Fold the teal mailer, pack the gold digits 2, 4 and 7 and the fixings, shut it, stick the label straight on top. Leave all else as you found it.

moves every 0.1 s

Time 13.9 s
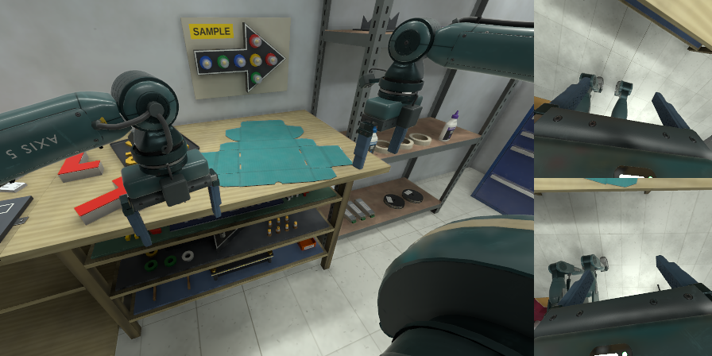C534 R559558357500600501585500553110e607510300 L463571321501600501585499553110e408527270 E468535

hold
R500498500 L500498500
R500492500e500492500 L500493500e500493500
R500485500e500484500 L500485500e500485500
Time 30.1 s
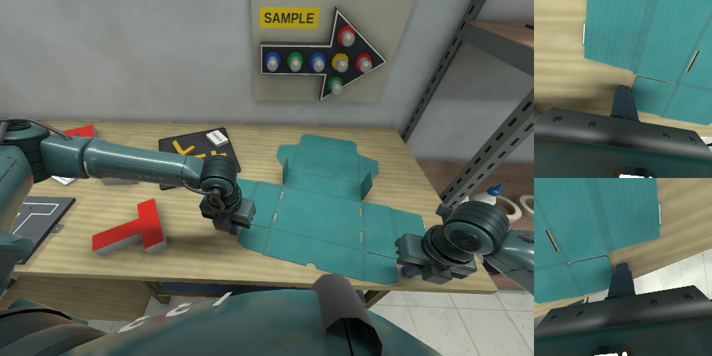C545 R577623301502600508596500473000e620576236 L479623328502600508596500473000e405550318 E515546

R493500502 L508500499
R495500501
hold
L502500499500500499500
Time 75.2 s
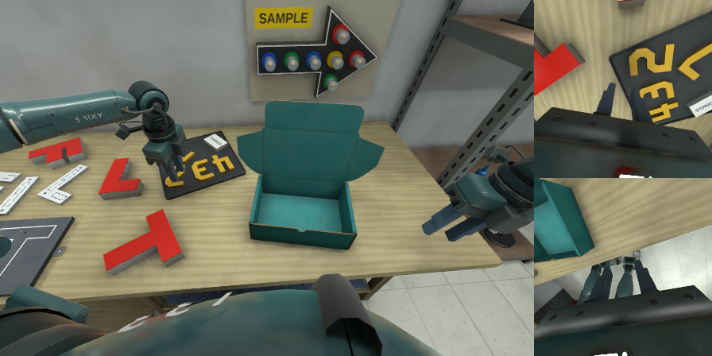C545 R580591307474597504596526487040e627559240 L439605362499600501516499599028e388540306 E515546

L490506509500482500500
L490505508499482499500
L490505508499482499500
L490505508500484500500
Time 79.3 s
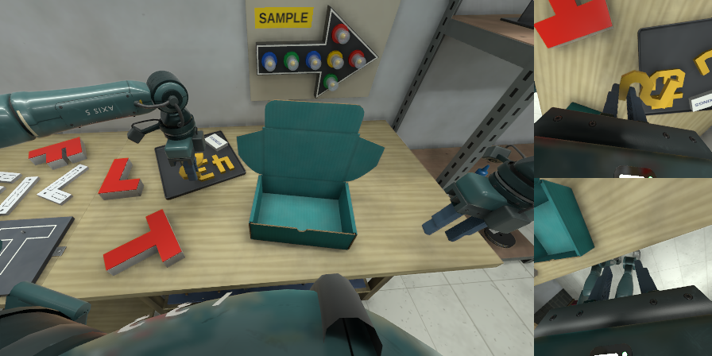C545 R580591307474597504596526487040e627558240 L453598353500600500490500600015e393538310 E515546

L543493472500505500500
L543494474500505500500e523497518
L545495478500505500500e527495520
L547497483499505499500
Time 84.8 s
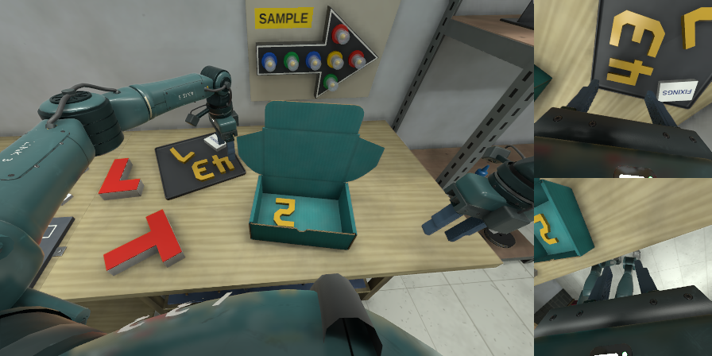C544 R580591307474597504596526487040e627559241 L469609391500600500454500589081e428545328 E515546

hold
hold
hold
L501500501
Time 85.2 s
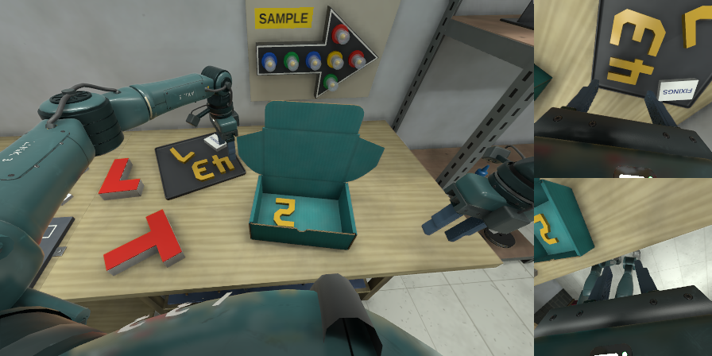C545 R580591307474597504596526487040e627559240 L469609391500600500454500589081e428545328 E515546

hold
hold
hold
L499516498
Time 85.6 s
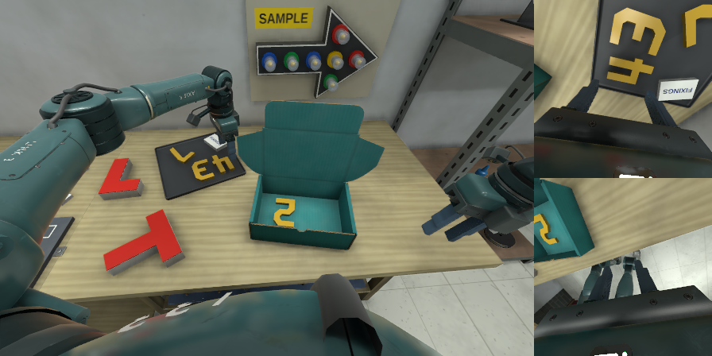C545 R580591307474597504596526487040e627559240 L469609392500600501454500589081e429545328 E515546

L499531497
L499534498
L499525500
L500514500
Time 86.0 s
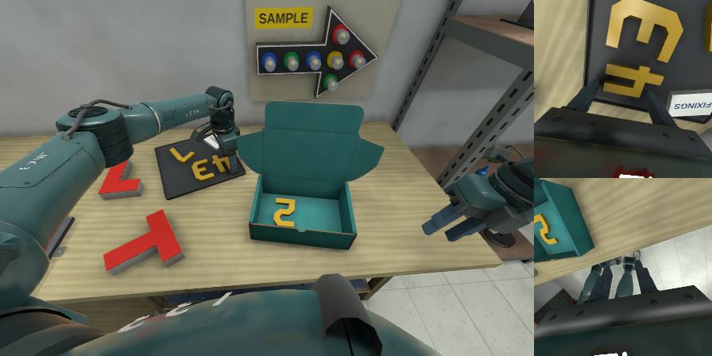C545 R580591307474597504596526487040e627559240 L469622391500600500454500589081e431550328 E515546

hold
L500500500
L500499500500500500495
hold
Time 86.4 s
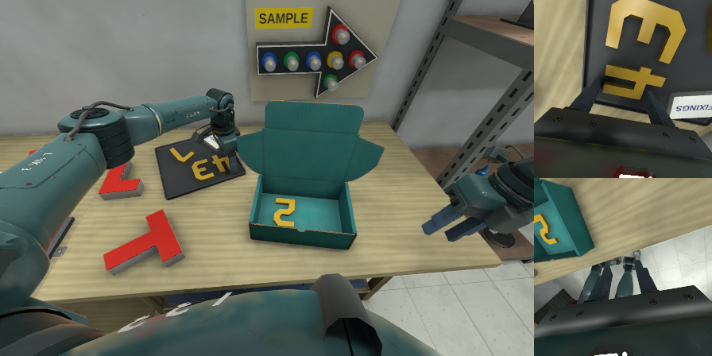C545 R580591307474597504596526487040e627559240 L469622391500600500454500589076e431551328 E515546

L500500500500500500495
hold
L500500500500500500495
hold
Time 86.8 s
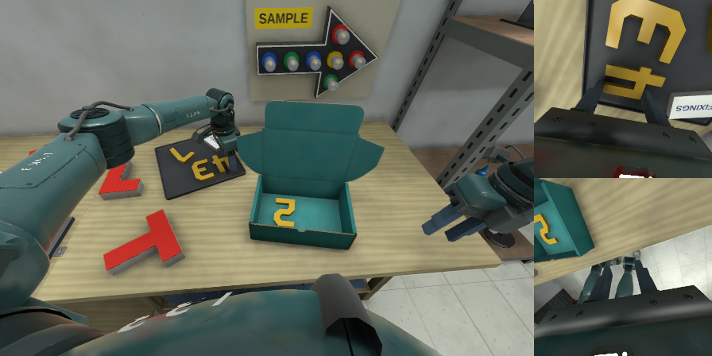C545 R580591307474597504596526487040e627559240 L469622391500600500454500589067e431551328 E515546

L500500500500500500495
hold
L500500500500500500495
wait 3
L500477500
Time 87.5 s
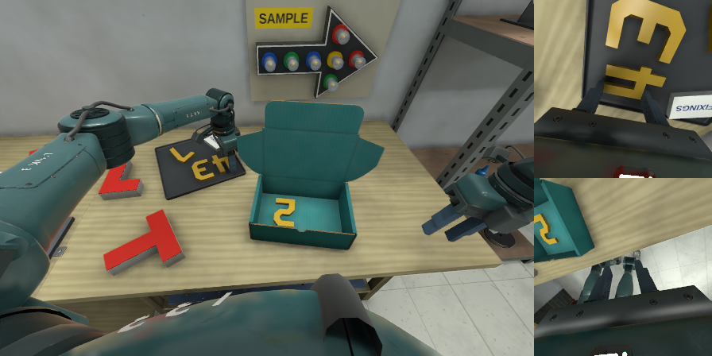C545 R580591307474597504596526487040e627559240 L469622391500600500454500589064e431551328 E515546

L499455499
L496450492500501500500
L492461482499502500500
L486472471499504500500
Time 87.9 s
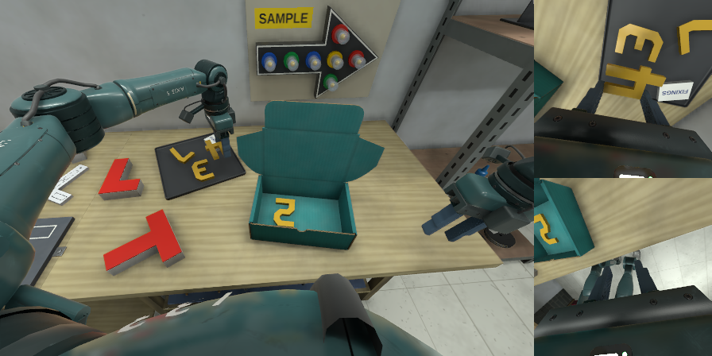C545 R580591307474597504596526487040e627559240 L466602386500600500456499590064e422542327 E515546

L482480460499506500500e455487483
L480485454499507500500
L481488451499508500500
L489491451499507500500
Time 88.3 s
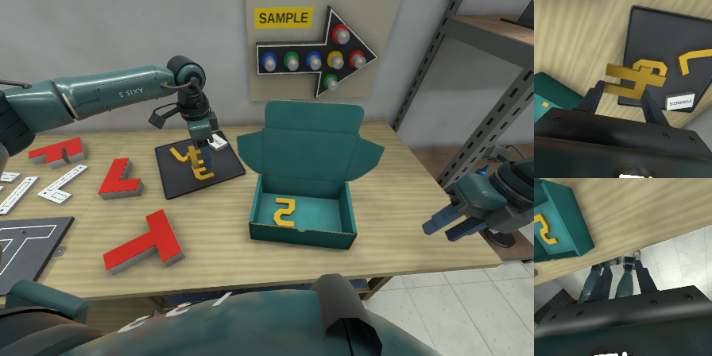C545 R580591307474597504596526487040e627558240 L459596369500600501465499594064e403538318 E515546

L498494450499507500500
L509497450499507500500
L518499451499506500500
L524501454499506500500
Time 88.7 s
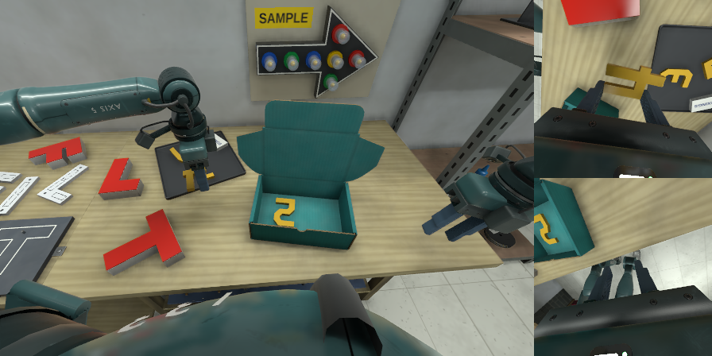C545 R580591307474597504596526487040e627558241 L463594345500600501475499597064e395537312 E515546

L528501459499506500500
L536501470500507500500e521499516
L544500483500507500500e531497523
L550500494499507500500
